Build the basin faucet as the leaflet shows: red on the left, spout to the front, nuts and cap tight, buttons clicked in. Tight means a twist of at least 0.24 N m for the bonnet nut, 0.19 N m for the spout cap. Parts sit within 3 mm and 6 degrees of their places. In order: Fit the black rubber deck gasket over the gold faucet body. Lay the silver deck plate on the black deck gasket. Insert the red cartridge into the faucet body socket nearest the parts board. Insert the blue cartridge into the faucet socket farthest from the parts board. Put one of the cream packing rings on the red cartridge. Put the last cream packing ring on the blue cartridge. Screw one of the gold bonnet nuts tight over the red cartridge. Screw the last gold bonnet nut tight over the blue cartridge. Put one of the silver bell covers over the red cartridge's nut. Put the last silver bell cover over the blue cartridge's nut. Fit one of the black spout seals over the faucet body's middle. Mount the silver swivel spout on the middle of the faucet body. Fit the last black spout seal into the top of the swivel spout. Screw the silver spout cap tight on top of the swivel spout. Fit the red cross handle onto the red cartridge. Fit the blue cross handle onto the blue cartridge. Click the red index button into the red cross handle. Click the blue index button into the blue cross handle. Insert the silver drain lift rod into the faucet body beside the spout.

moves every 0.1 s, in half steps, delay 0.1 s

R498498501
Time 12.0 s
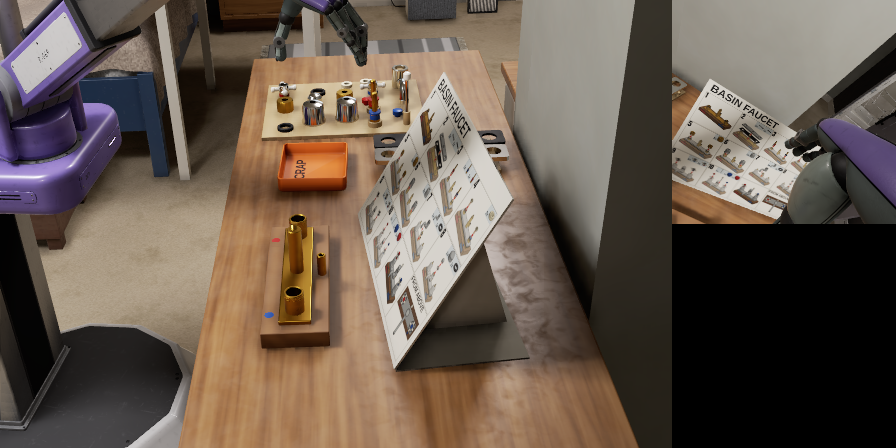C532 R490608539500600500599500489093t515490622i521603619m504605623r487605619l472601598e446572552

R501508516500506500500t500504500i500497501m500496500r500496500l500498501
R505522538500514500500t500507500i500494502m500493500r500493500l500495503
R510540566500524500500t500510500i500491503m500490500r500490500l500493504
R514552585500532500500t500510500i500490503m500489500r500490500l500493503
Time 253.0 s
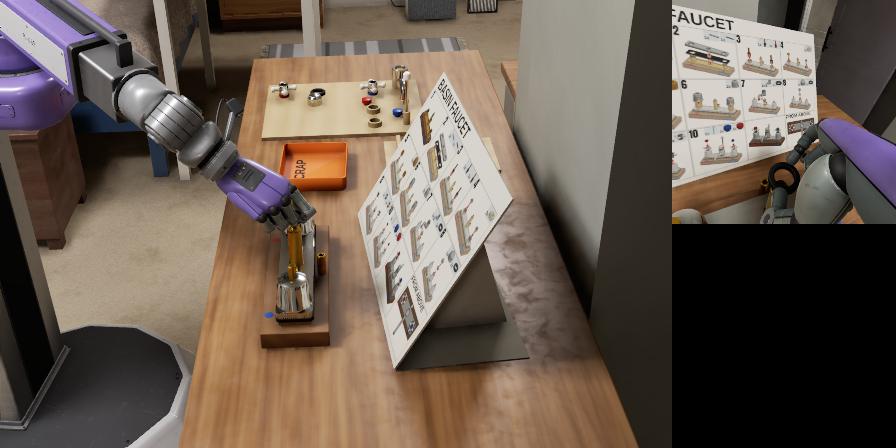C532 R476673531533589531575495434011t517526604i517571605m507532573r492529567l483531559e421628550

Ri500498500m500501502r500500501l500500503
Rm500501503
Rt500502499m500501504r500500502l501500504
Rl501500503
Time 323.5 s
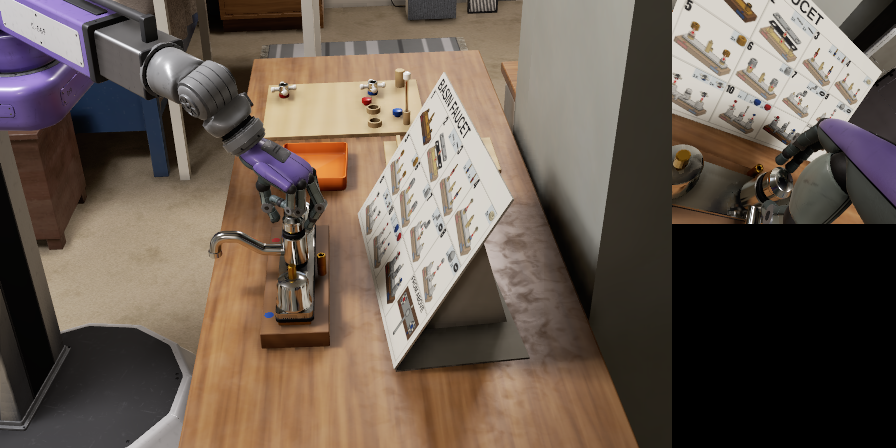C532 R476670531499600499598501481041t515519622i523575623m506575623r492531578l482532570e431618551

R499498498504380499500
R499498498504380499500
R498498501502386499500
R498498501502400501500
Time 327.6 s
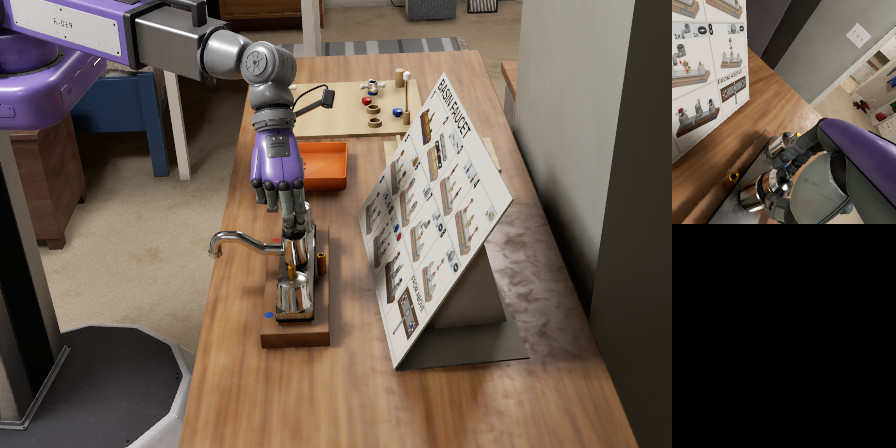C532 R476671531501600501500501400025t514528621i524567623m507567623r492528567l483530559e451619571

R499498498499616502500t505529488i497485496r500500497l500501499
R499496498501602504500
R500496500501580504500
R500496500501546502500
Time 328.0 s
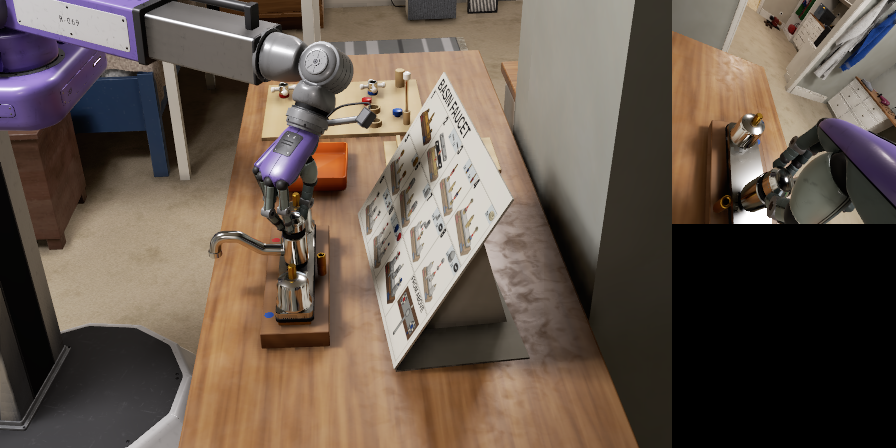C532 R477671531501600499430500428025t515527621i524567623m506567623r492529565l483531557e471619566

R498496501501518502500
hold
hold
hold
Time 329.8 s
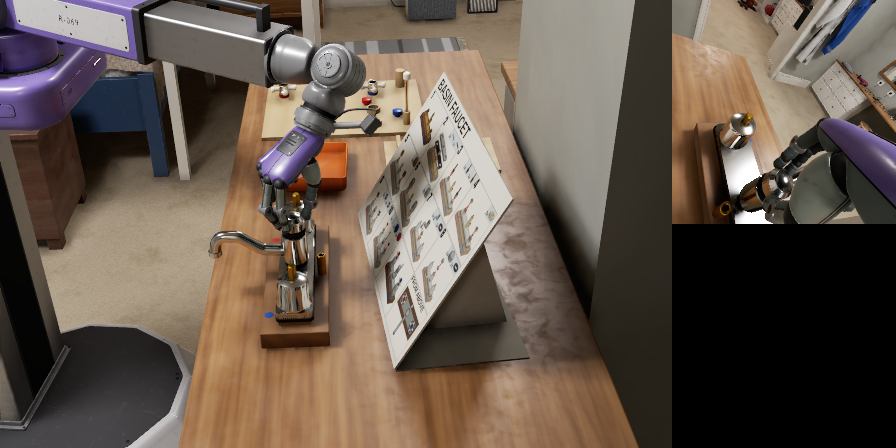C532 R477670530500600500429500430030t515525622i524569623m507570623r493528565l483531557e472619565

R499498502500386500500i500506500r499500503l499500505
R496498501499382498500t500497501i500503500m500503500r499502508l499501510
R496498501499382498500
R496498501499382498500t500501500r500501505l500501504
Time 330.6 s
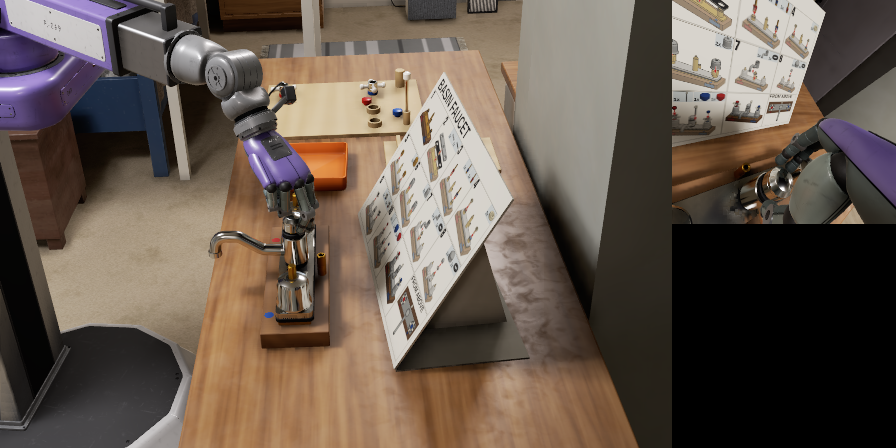C532 R476670531498600500570501429041t515520622i524575623m507576622r492531576l482532567e436618564

R498498499501382498500
R498498499503382497500
R499498498503382497500
R499498498504382499500
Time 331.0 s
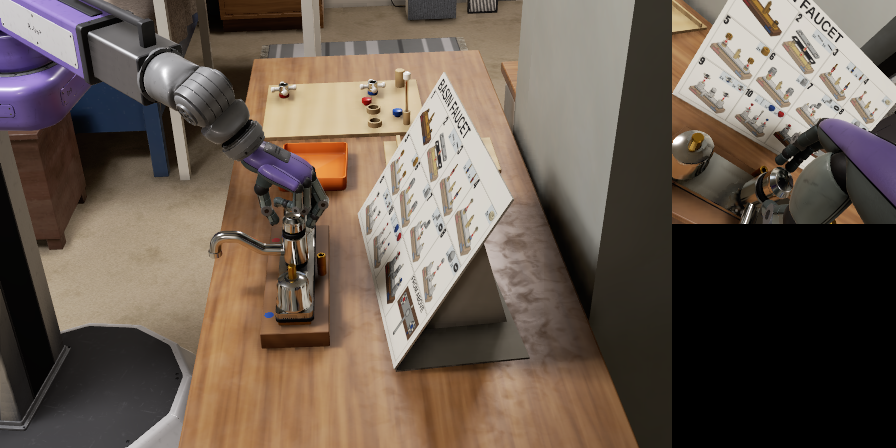C532 R476670531499600499600501502041t515520622i524575623m507576622r492531578l482533570e432618545

R500498500504382499500
R498498499502386501500
R498498499502400501500
R499498498502420501500
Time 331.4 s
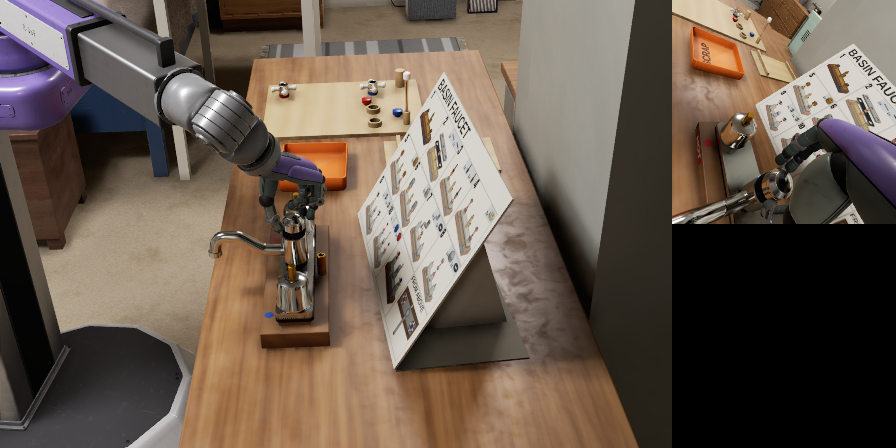C532 R476670531500600499568501574041t515520622i524575623m507576622r492531578l482533570e443619527

R500498500502454501500
R501498502502482501500
hold
R498498501
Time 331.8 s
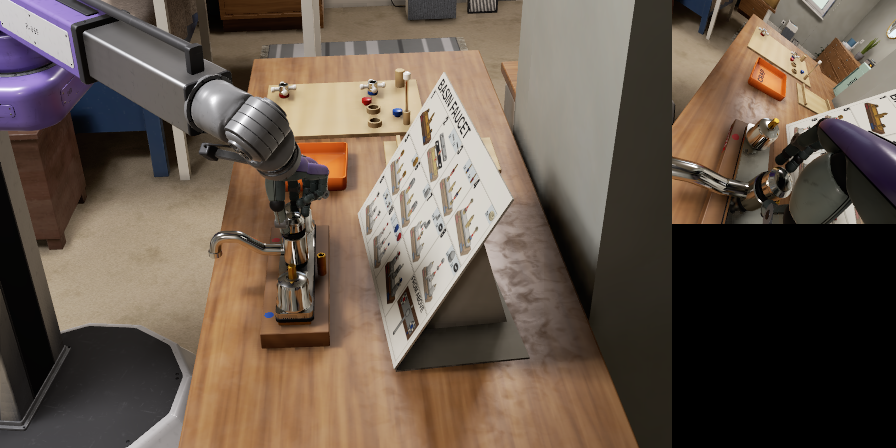C532 R476670531500600500536500593041t515520622i524575623m507576622r492531578l482533570e452619522

hold
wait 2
R499500502
hold
hold
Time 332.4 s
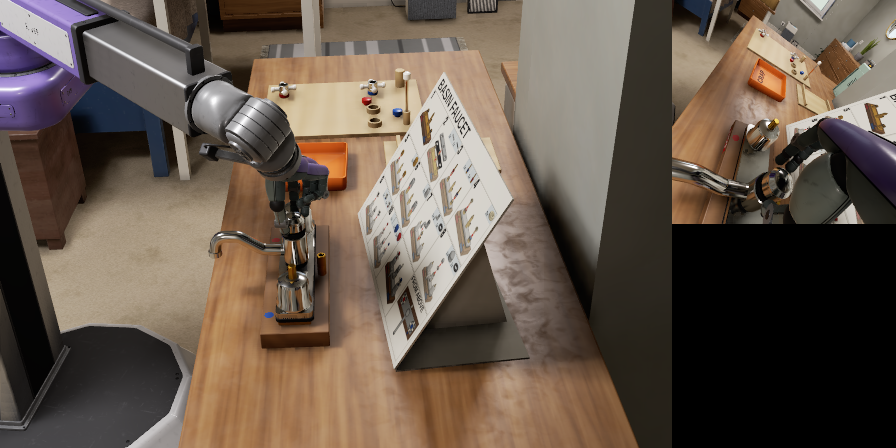C532 R476670531500600500536500593041t515520622i524575623m507576622r492531578l482533570e452619522

hold
Rt500503500i500498500m500497500
R500498500500502500500t500505500i500496500m500496500
R500498500500500500500i500496500m500496500
Rt500504500i500496500m500496500
Rt500504500i500496500m500496500
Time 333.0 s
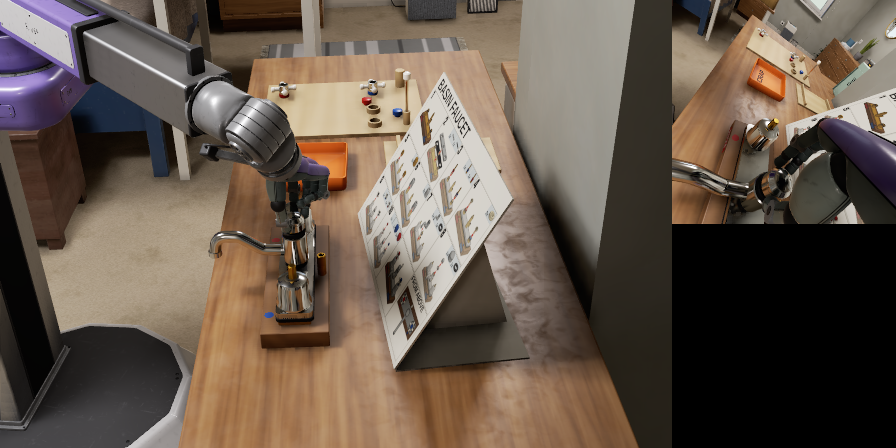C532 R476670531500600500536500593032t515524622i524571623m507571622r492531578l482533570e452619522

Rt500499500i500496500m500496500
Ri500496500m500496500
R498500501500504500500t500506499i500499500m500498500
R498500501500526500500t502519494i499493498m499493497r500499497l501499498
R498500501500554500500t503529489i498487496m499487494r500499496l501499496
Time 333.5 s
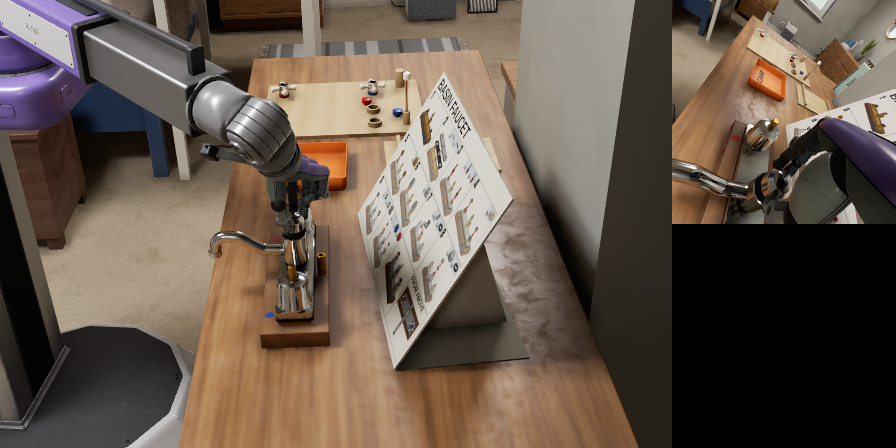C532 R476670531500600500537500593029t515524622i524568623m507568623r492531578l482533570e452619522

R499498502499584498500t504530488i498485496m499485494r500499496l502499496
R499498502498604499500i498484496r500499496l502500496
R499496502499616498500i498485496r500499496l501500496
R499496502500618500500r500499496l501499496
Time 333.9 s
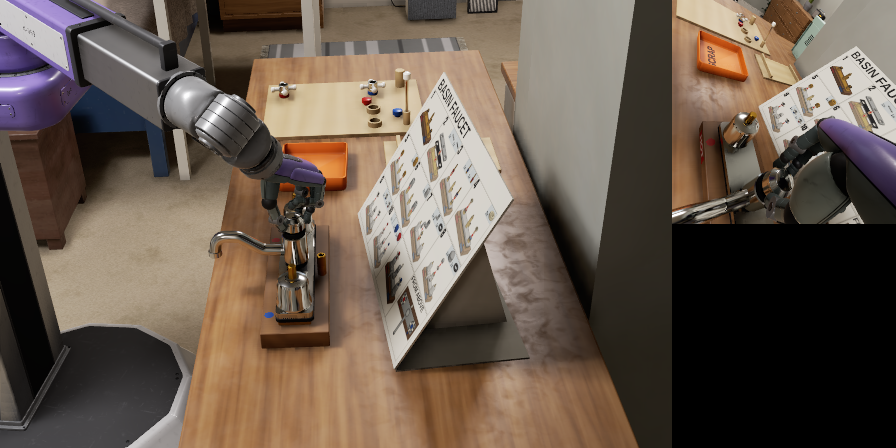C532 R476671531499600500578500562025t515527621i524566622m506567622r492530574l483531565e440619529

R501498502500618500500r500499496l501499496
R501498502498618499500r500499496l501500496
R501498502496618499500r500499496l500500497
R501498502496616501500r500499496l500500498
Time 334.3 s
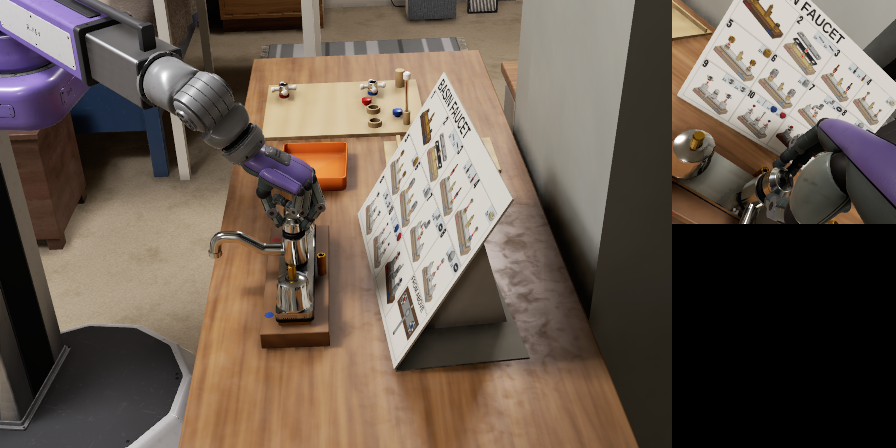C532 R476671531499600501599501485025t515527622i524566622m506567622r492529569l484531560e431619548

R501498502498616501500
R501498502498616501500r500500497
R500498500496616501500
R500498500496616501500
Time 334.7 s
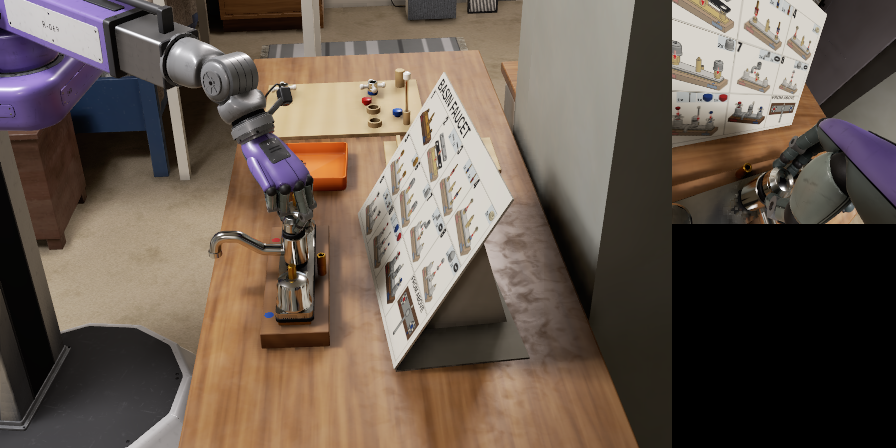C532 R476671531500600502557501418025t514527621i524566622m506567622r492528566l483531557e437619566

R500498500498618501500
R499498498499618502500
R499498498499618504500
R499498498499616504500
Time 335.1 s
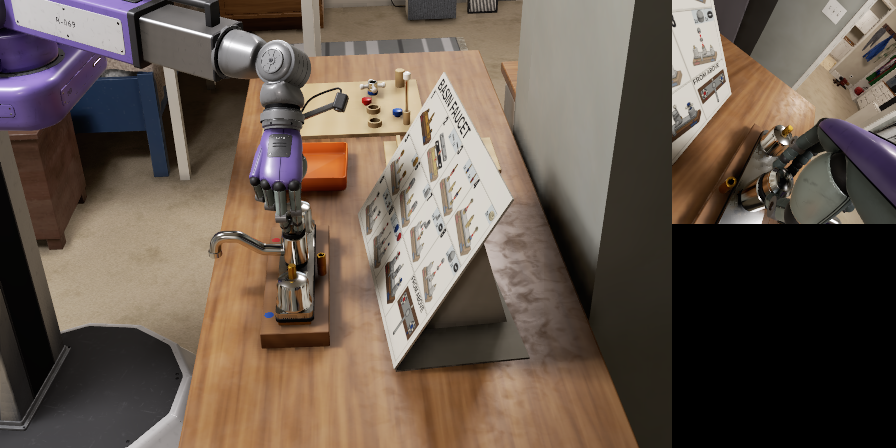C532 R477671531502600501480501402025t514527622i524566622m506567622r492528565l483531557e456619571

R498496501501600502500
R498496501501578502500
R498496501501546502500
hold
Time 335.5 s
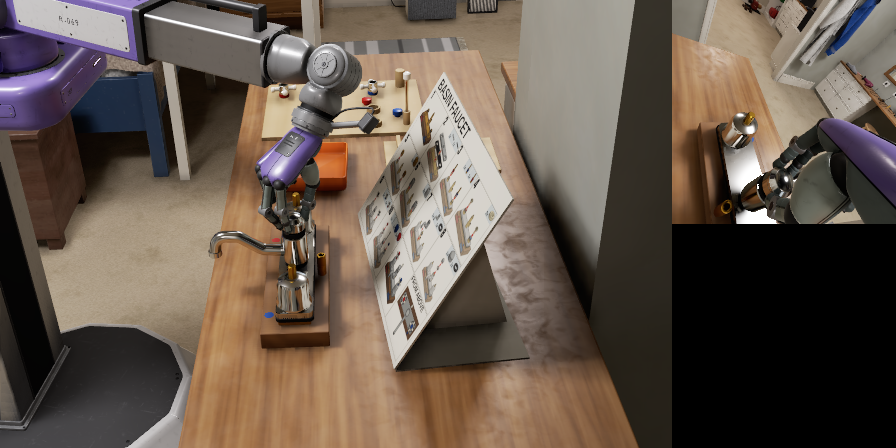C532 R477671530501600499422501437025t514527622i524566622m506567622r492528565l483531557e473619564

R498496501502504501500
hold
hold
Rt502515495i499492498m500492497
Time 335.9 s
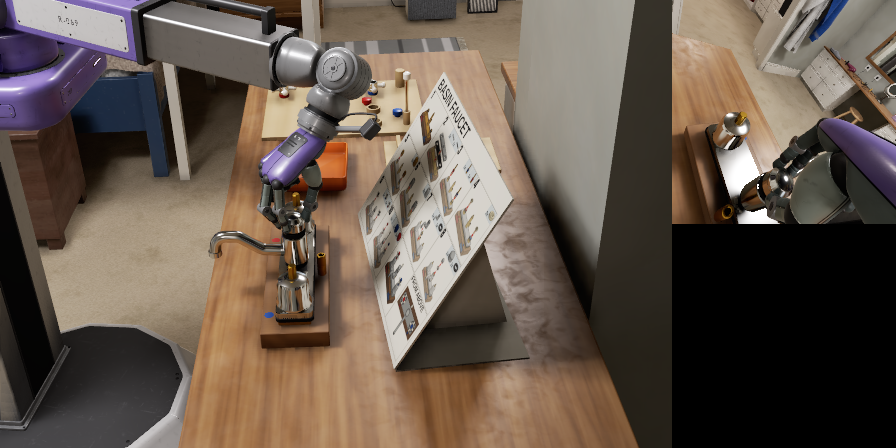C532 R477671530500600500417500444025t514527622i524566622m506567622r492528565l483531557e476619562

R498496501500502500500t501500500i500501500m500499500r499500500
Rt500499500m500501500r500500499
R498498501500494500500r501500500
R498498501500470500500t500500499i500501500m500501500r501500500
R498498501500444500500
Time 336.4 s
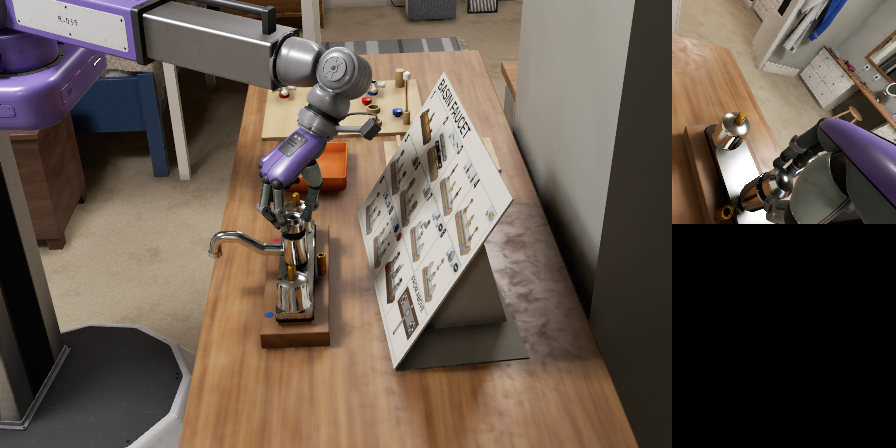C532 R477671530500600500417500444029t514525622i524568623m506569623r493528566l483531557e475619562

R499498502500416500500t500496500i500505500m500505500r499500500
R499498502499396498500t501493500i500507500m500507499r499501505l500499504
R499498502499384498500m500505500r499501506l499501508
R496498501499382498500t501498500i500502500m501502500r499500505l499501507
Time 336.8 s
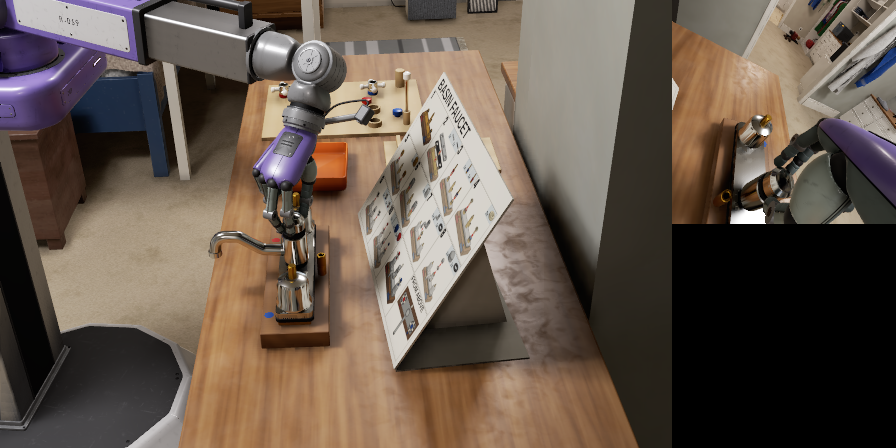C532 R477671531500600501457501410037t514521621i524573623m506574623r492528567l483530558e464619569

R496498501499382498500r499501503
R496498501499382498500r500501503l500502504
R496498501499382496500r500501503l500502504
R498498501499382496500r500501503l500501502
